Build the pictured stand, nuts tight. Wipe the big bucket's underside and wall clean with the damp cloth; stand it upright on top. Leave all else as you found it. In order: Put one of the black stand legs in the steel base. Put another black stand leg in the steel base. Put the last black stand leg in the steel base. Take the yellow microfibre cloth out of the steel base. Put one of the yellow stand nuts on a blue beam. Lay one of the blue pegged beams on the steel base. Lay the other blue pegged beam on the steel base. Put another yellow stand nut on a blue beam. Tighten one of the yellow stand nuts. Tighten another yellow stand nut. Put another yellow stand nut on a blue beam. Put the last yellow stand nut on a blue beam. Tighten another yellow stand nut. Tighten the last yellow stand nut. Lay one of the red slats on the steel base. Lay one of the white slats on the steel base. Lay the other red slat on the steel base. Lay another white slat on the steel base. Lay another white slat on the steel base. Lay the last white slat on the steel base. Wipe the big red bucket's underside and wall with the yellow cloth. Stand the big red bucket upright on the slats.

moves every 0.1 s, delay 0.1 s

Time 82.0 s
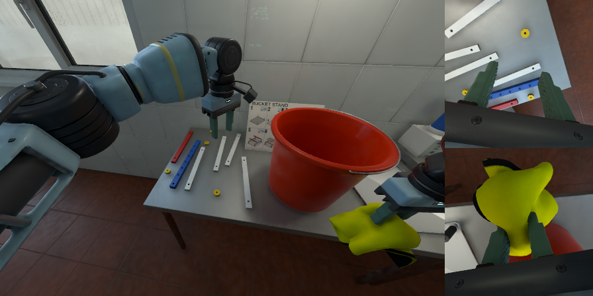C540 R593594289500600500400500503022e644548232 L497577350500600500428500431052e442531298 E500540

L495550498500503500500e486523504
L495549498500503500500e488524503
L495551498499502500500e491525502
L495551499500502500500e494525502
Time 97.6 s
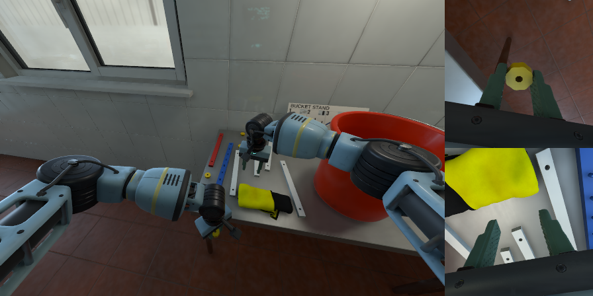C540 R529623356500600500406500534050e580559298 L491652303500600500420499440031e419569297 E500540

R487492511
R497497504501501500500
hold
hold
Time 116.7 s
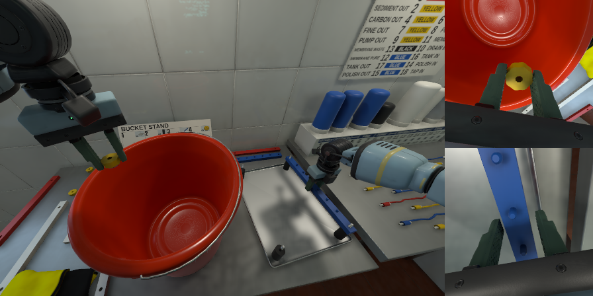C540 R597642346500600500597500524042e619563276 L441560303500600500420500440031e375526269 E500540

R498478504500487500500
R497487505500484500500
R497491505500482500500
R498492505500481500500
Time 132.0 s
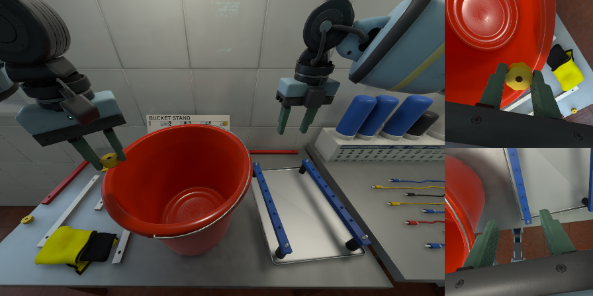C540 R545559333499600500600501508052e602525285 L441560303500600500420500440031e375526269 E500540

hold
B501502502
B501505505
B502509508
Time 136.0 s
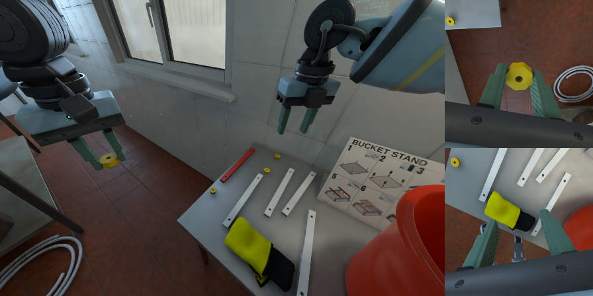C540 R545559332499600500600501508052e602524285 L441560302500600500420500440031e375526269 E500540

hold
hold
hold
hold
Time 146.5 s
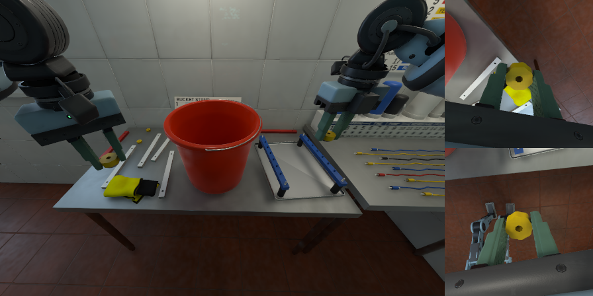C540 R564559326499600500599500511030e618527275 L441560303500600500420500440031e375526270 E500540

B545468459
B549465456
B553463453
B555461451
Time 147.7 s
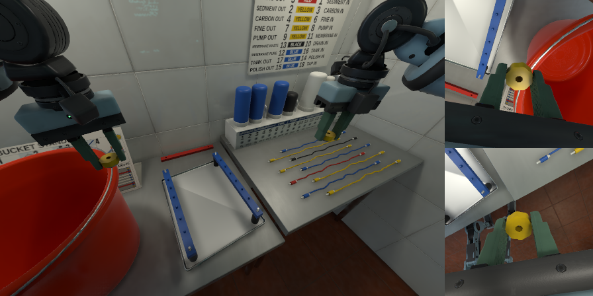C540 R564559326499600500599501511030e620527275 L441560302500600499420499440031e378526274 E500540

B535476469
B529480474
B523484479
B516489485
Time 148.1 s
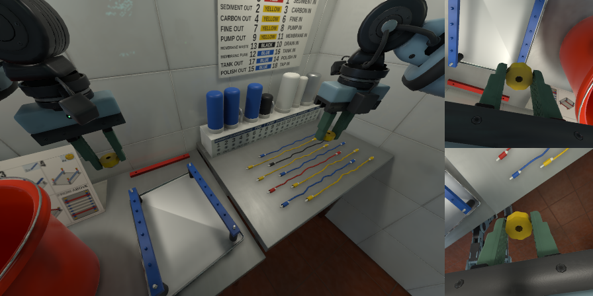C540 R564559326499600500599501511030e617527274 L440560302499600499420499440031e375526269 E500540

B509494492
hold
hold
hold
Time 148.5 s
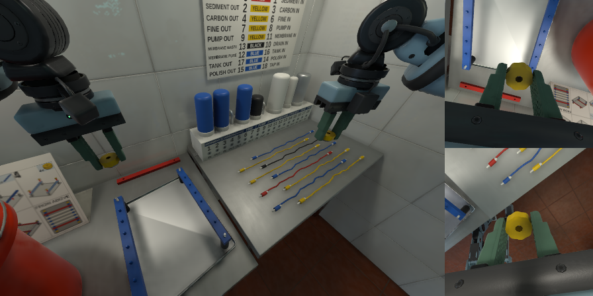C540 R564559326499600500599501511030e617527274 L440560302500600500420499440031e375526269 E500540

hold
hold
L501513513500498500500
L501527525500495500500
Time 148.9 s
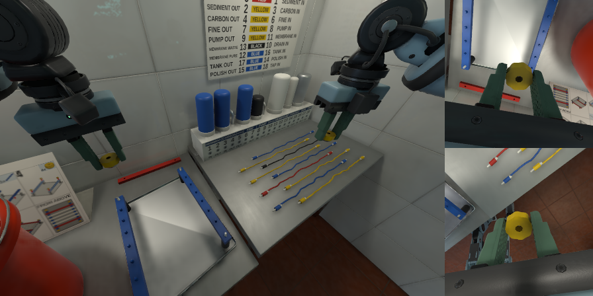C540 R564559326499600500599501511030e617527275 L441560303500600500420500440031e375526269 E500540

L501534532500494500500
L501536536500493500500
L501537537501493500500
L502538536501493500500e511513514
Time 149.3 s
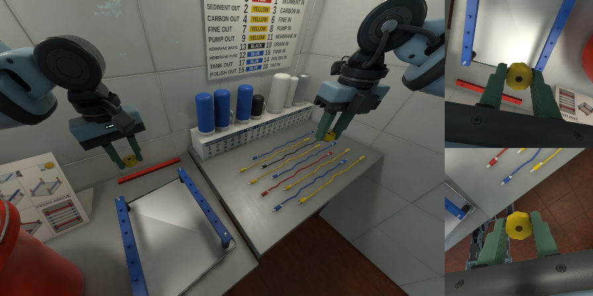C540 R564559326499600500599501511030e617527275 L441571313500600499424499434031e378532275 E500540

L502537535501493500500
L502537536501494500500
L501538537501494500500
L501538537501493500500
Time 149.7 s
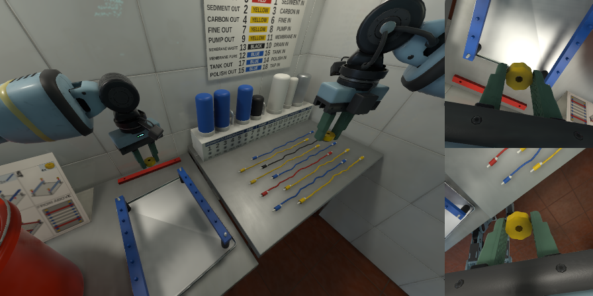C540 R564560326499600500599501511030e617527275 L442590331500600499433499426031e384539282 E500540

L502538536501493500500
L502537536501493500500e523515516
L502537537501493500500
L502537537501493500500
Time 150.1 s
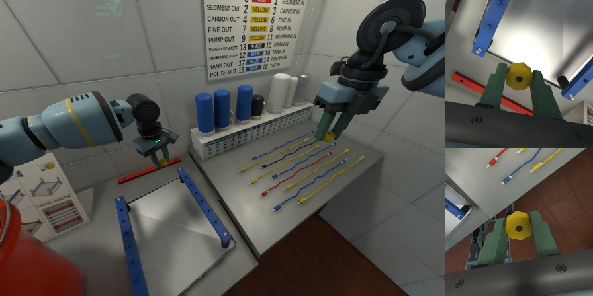C540 R564559326499600500599501511030e617527275 L442605345500600499440499420031e393547289 E500540

L502537536501493500500
L501536535501494500500
L502530530501495500500
L502523523501495500500
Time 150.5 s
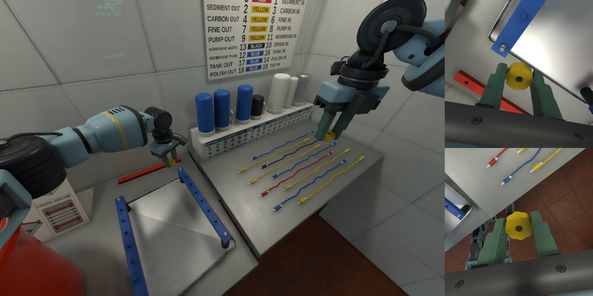C540 R564559326499600500599501511030e617527275 L442624363500600499449499414031e408556296 E500540

L501512513
hold
L500499501
hold
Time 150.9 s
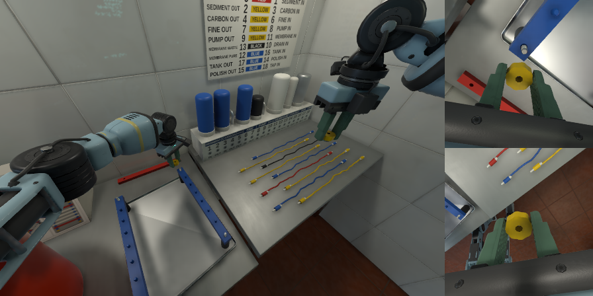C540 R564559326499600500599501511030e617527275 L443630369499600500453499412031e417561298 E500540

R498502499
R489513494500497500500 L501500500
R479525488500493500500
R473532484500491500500
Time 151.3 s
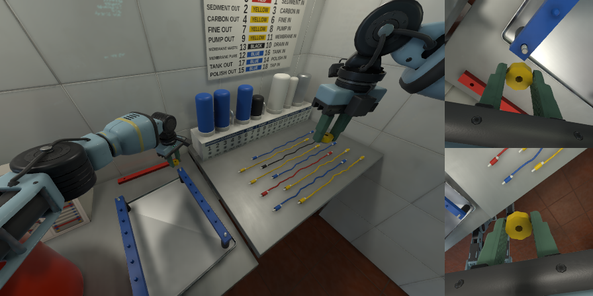C540 R562562325499600500599501513030e617528275 L443630369499600500453500412031e417561298 E500540

R469536483500490500500
R468537482500490500500
R468537482500490501500
R469537482500490501500
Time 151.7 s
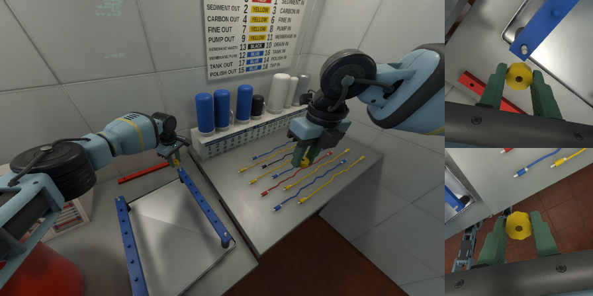C540 R551575318500600500597500525030e615533279 L443630369499600500453500412031e417561298 E500540

R469537482500490500500e485509514
R469536482500490500500e482509515
R469536482500490500500
R468537482500490501500
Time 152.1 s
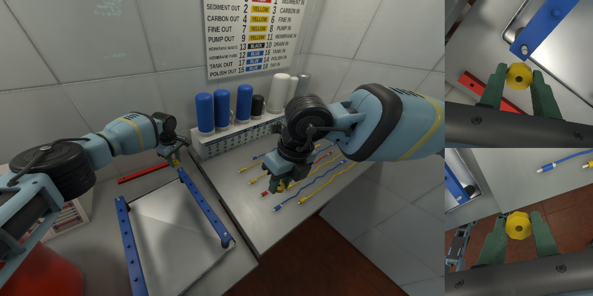C540 R537591310500600500592500540030e608538285 L443630369499600500453500412031e417561298 E500540

R468537483500490501500
R469536483500490500500
R469536483500490500500
R469536482500490500500
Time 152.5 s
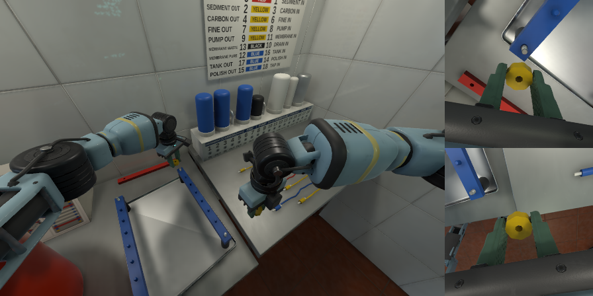C540 R523608303500600500584500554030e597547293 L443630369499600500453500412031e417561298 E500540

R470535483500491501500
R474530485500492501500e472516508
R481522489500494500500
R489512494500497500500
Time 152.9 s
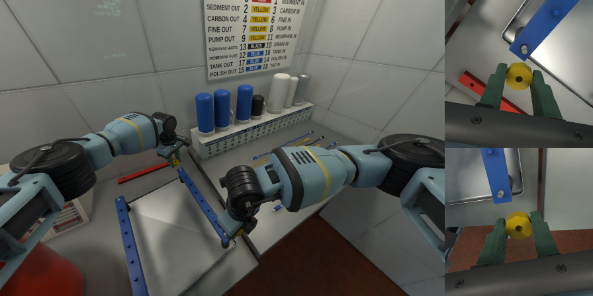C540 R508625294500600500575500566030e584555298 L443630369499600500453500412031e417561298 E500540

hold
R500500500
hold
R499500501 L501500499
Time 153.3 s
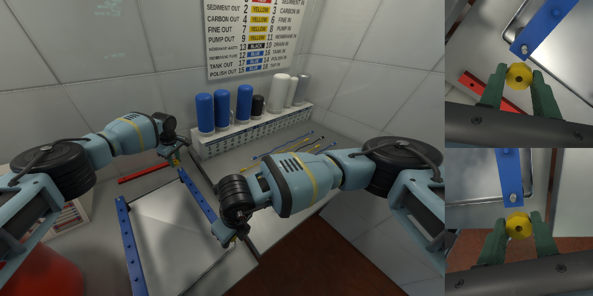C540 R505628293500600500573500568030e580557299 L443630369500600500453500412031e417561298 E500540

R492502507 L509502494499500500500
R486505513501500501500 L515504490
R489509510 L512508492
R495512504 L504511497
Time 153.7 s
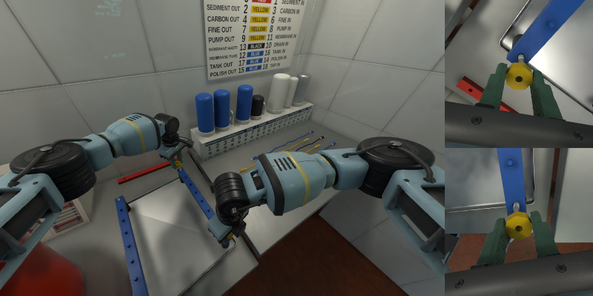C540 R502630296499600500573500568030e577558299 L447631367499600499453499412031e417561298 E500540

R499513501 L502512499
R500511500 L500511500e503503501
R500507500 L500507500e502500501
hold
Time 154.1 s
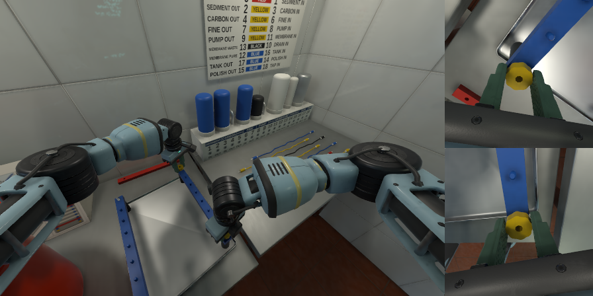C540 R501634297499600501573500568030e576562299 L448635366500600499453499412031e417563298 E500540

hold
R500502500500509500500 L500503500500522500500
R500502500500519500500 L500502500500544499500
R500502500500522500500 L500502500500552499500
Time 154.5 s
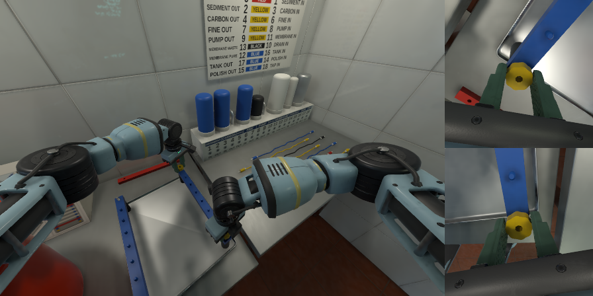C540 R501634297499600501576500564030e576562299 L448635366500600499442499419031e418563298 E500540

R501501500500523500500 L500502500500553500500e501499500
R501501500500523500500 L500502500500554500500
R501501500500523500500e500501500 L500502500500553499500
R501501500500523500500 L500502500500553499500
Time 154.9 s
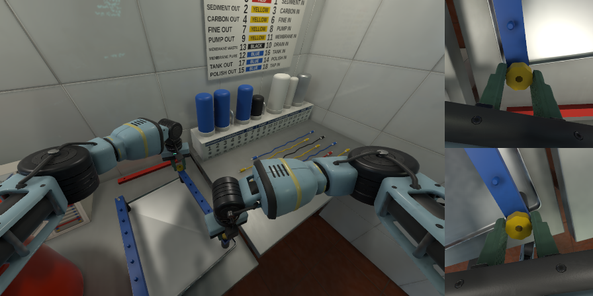C540 R501635297499600501593501536030e577564299 L448636366500600499401499484031e418563298 E500540

R501501500500522500500 L500502500500553499500
R501501500500523500500 L500502499500554499500e499499500
R501501500499523500500 L499501499500554499500
R501501500499523500500 L499502499500553500500
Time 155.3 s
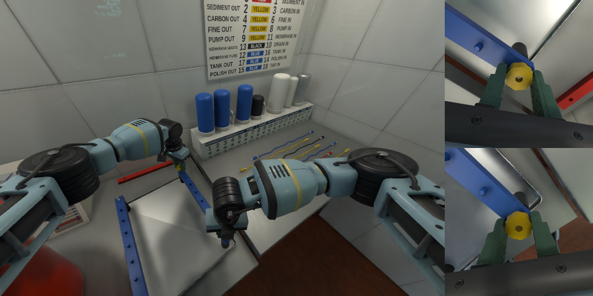C540 R501634297499600501600501506030e577565298 L448635366500600499414500552031e418563298 E500540

R501501500500523500500 L499501499500552500500
R501501500500522500500 L499501499500552500500
R501501500500523500500 L499502499500553500500e500499500
R501501500500523500500 L499502500500553500500
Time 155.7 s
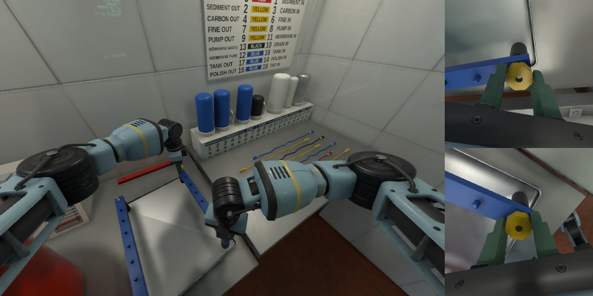C540 R501635297499600501595501468030e577567298 L448635366500600499487501599031e417564298 E500540

R501501500499523500500 L499502500500552500500
R501501500499523500500 L499501500500553500500
R501501500500523500500e502503500 L499501500500553499500e498499500
R501501500500522500500 L499501500500552499500
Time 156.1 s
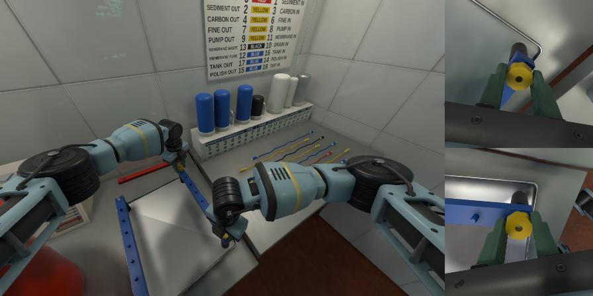C540 R501635297499600501581501441030e577569298 L448636366500600499554501584031e418564298 E500540

R501501500500522500500 L498501500500553500500
R501501500500523501500 L499501500500552500500
R501501500500522501510 L499502500500549499510e499499500
R501501500500514500500 L499501500500531499500
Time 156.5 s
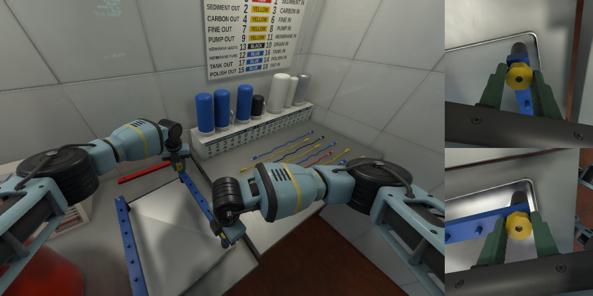C540 R501635297500600501557501418030e578571297 L448636366500600499598501519031e417564298 E500540

R500501500500506500500 L499501501500512500500
hold
L500500500
hold
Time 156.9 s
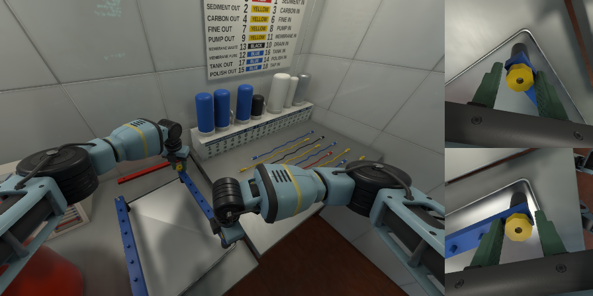C540 R501635297500600501541501409040e578572297 L448636366500600499598500481041e417563298 E500540

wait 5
L499500500
hold
hold
hold
R500499500500478500500 L500500500500478500500
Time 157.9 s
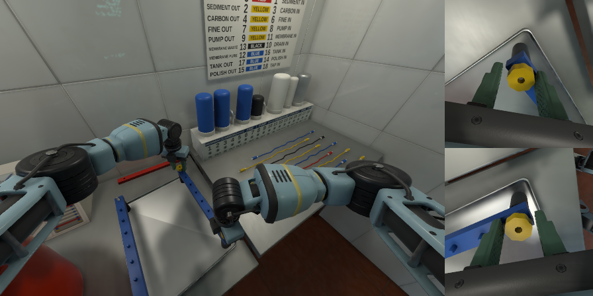C540 R501635297500600501541501409040e578572297 L447636366500600499598500481041e417563298 E500540

R500499500500455500500e499488503 L500500500500455500500
R500499500500448500500 L500500500500448500500
R500500500500447500500 L500499500500448500500
R500500500500447500500 L500499500500447500500e499497500
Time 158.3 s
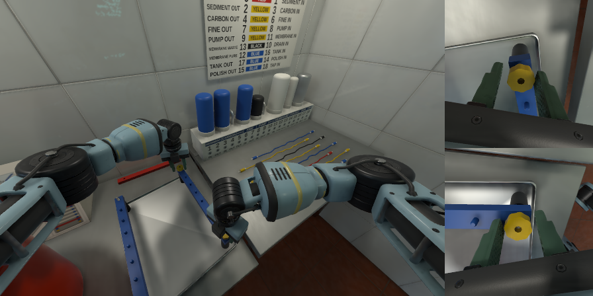C540 R501634297499600501582501443040e578568298 L447636366500600499594500534041e417564298 E500540

R499499501500447500500 L500499500500446501500
R499499501500448500500e497488503 L500499500500447501500
R500500500500447500500 L500501500499448500500
R500499500501447500500 L500500500500448500500
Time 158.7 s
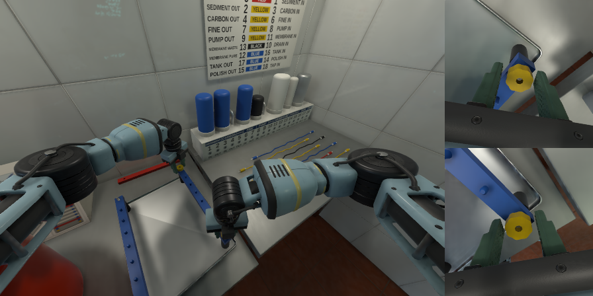C540 R501634297499600500598501520040e576564299 L447635366499600499540501592041e417563298 E500540

R500500500501447500500 L501500500500446500500e500498500
R500500500500447500500 L500500500500446500500
R501500500500446499500 L500500500500447500500
R500500500500447500500e497490501 L500501499499448500500
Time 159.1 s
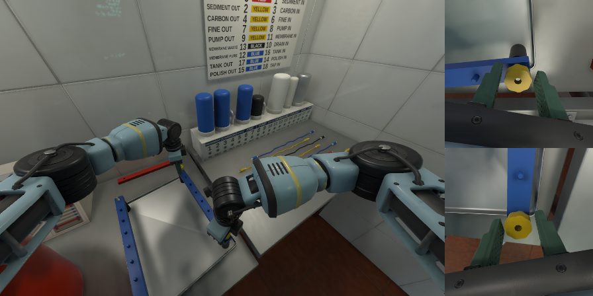C540 R501634297499600501561500579040e576560299 L447635366500600499471501596041e417563298 E500540

R500500500500447500500 L500500500499447500500
R500500500500447500500 L500499500500447500500e500497501
R500500500500447500500 L500501500500447501500
R500500500500447500500 L500499501500447501500
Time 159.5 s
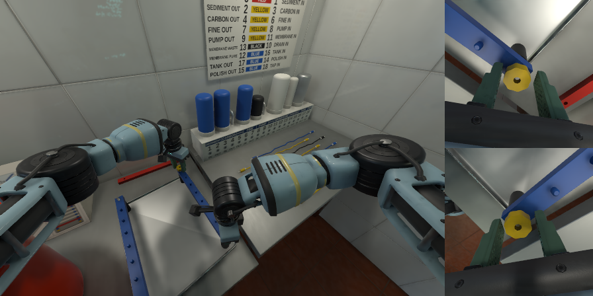C540 R501634297499600501475499597040e575557300 L447636366500600499407500536041e417563298 E500540

R500500500500447500500 L500500500500447500500
R500500500500447500500e497491501 L499500500500447500500e498498500
R500500500500448500500 L500500500500447500500
R500500500501447500500 L501500500500447500500
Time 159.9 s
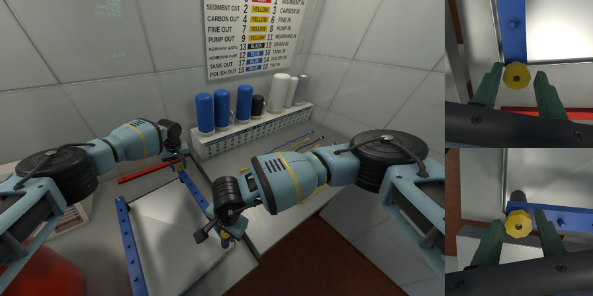C540 R501634297499600500413499549040e574554300 L447635366500600499410499457041e417563298 E500540

R500500500501447500500 L501501499500447500500e500499500
R500500500500446499500 L499500500500446500500
R500500500500447499500 L500499500500447500500
R500501500500447500500 L500501499499447500500
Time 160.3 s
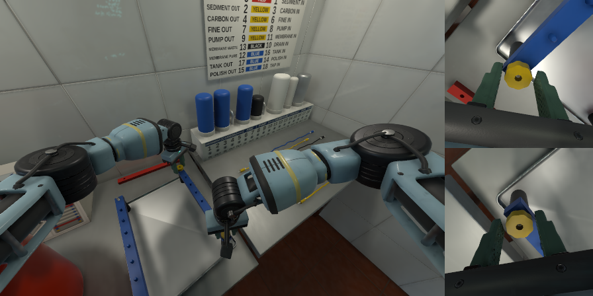C540 R501634297499600501405500470040e573552300 L447635366500600499469499405041e417563298 E500540

R500500500500447500500e498493500 L500500500500447500500e500498501
R500499500500447500500 L500500501500447501500
R500499500500451500481 L500499500500451501481
R501501500500469500500 L500501499500469500500
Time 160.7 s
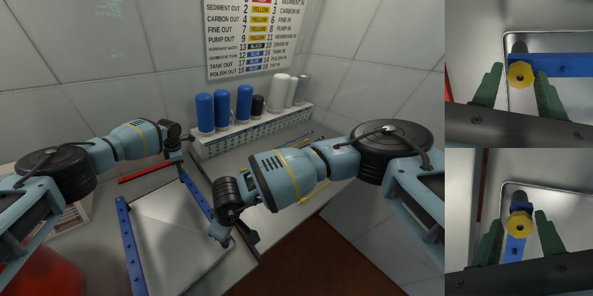C540 R501634297499600501456500410040e572549300 L447635366500600499548499412041e417563298 E500540

R500500500500487500500 L499500500500487500500
L499500501
hold
hold
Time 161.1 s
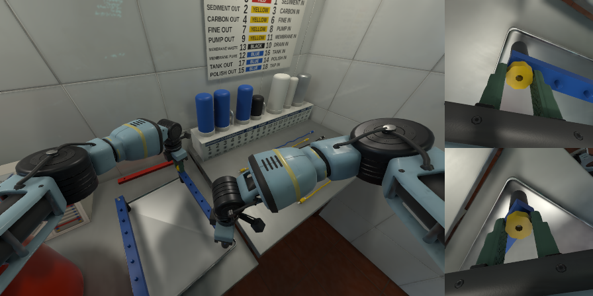C540 R501634297499600500483500401031e572549300 L448636366500600499571499429031e417563298 E500540

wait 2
R501500501500523500500 L499500501500523500500
R501500501500545500500 L499500501501545500500e499498501
R501500501500553499500e500502500 L499500501501553500500
R501500501500553500500 L500500500500553500500
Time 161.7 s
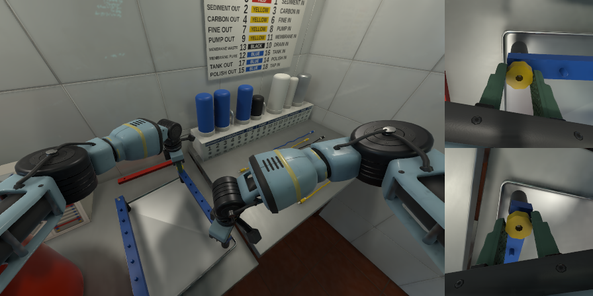C540 R501634297499600501444500417031e573550300 L447636366500600499535499406031e417563298 E500540

R501500501500554500500 L500500500500554500500
R501500501500554500500 L500500500500554499500
R501500501500554500500e501503500 L500500499500553500500e499499500
R501500501500554500500 L500500499500553500500
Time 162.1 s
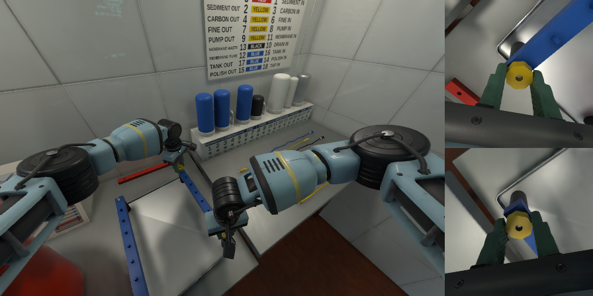C540 R501635297499600501401499484031e573552300 L447636366500600499455499411031e417564298 E500540

R501500501500553500500 L500500498500553500500
R501500501500553500500 L499500498500553500500e498499500
R501500501500554500500 L499500498500554500500
R501500501500554500500e503505500 L499500498500553500500
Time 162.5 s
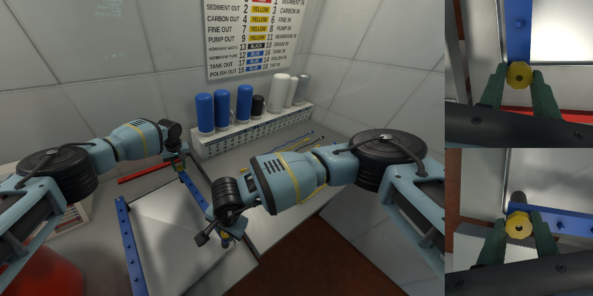C540 R501634297499600501414499552031e574554300 L448636366500600500408499461031e417563298 E500540

R501500501500554500500 L499500498499553500500
R501500501500554500500 L498500498499553500500e500499500
R501500501500553501500 L498500498499553500500
R501500500500554501500 L498500498499553500500
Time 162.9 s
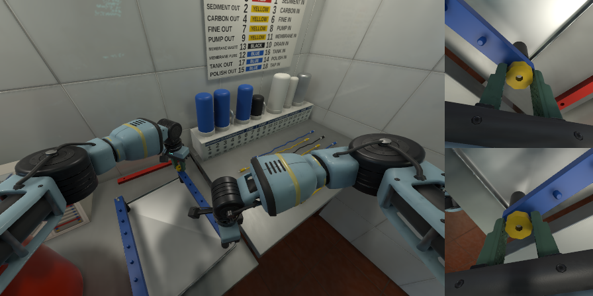C540 R501634297499600501489499599031e574557300 L448636366500600500413500549031e417563298 E500540

R501500500500554500500e502506499 L498500499500553500500
R501500500500554500500 L498500499500553500500
R501500500500553500500 L497500499500553500500e498498500
R501500500499553500500 L497500500500553500500
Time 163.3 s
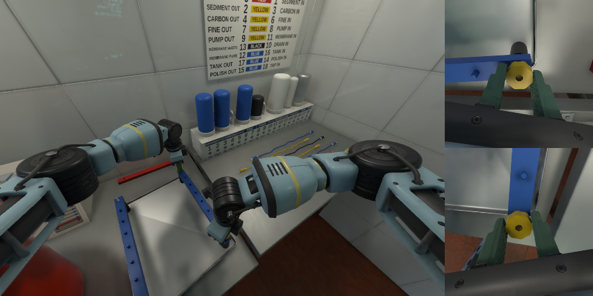C540 R501635297499600501564500577031e576560299 L448636366500600499475501597031e417564298 E500540

R501500500499554500500 L497500500500553500500
R501500500499554500500e502507499 L497500501500553500500
R500500500499554501500 L497500501500553500500e500498500
R500500500500554501500 L497500501501553500500
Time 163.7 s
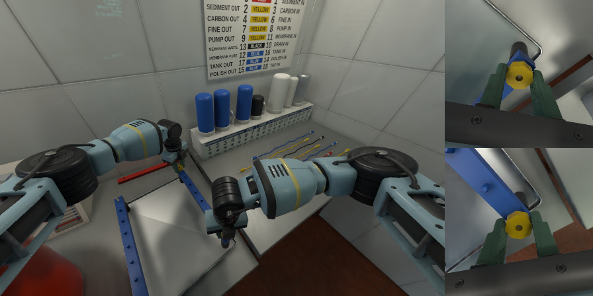C540 R501634297500600501600500506031e576564299 L448635365501600499554501584031e417564298 E500540

R500500500500553501500 L498500502501553500500
R500500500500553501500 L498500502501553500500
R500500500500554501500e503509497 L498500502501553500500e500498500
R500500500500549501510 L499500502501549500510
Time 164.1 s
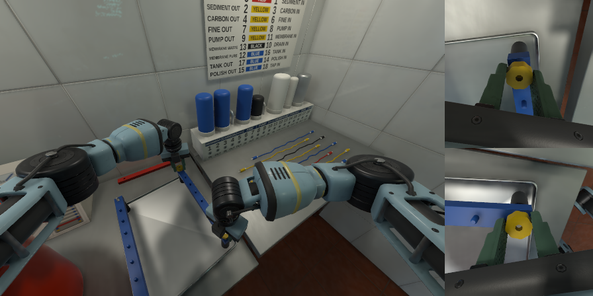C540 R501634297500600501579501439031e577568298 L448636365500600498596501529031e417564298 E500540

R500500500500532501509 L499500503501532500500
R500500500500512501500 L500500502501512499500
hold
R499500500500500500500 L500500500500500500500
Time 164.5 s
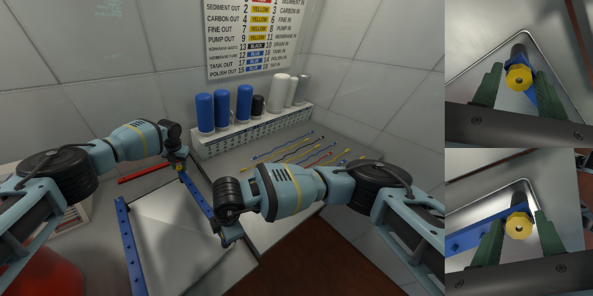C540 R501635297499600501541501409040e578571297 L447636366500600499598500481041e417564298 E500540

L500500500
R500500500
hold
hold
R500500500500478500500 L500500500500478500500
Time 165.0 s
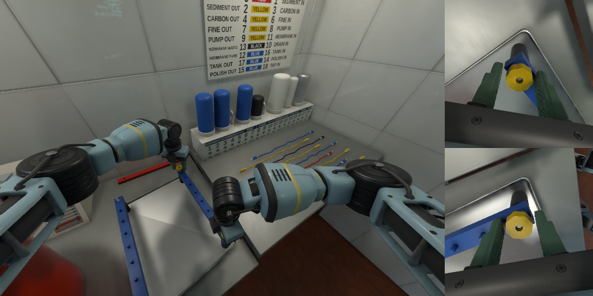C540 R501635297499600501541501409040e578571297 L447636366500600499598500481041e417564298 E500540

R500500501500455500500 L499500500500455500500
R500500501500448500500e498487503 L499500499500448500500e498498501
R500500500500447500500 L499500499500447501500
R500500500501447500500 L500500500500447500500
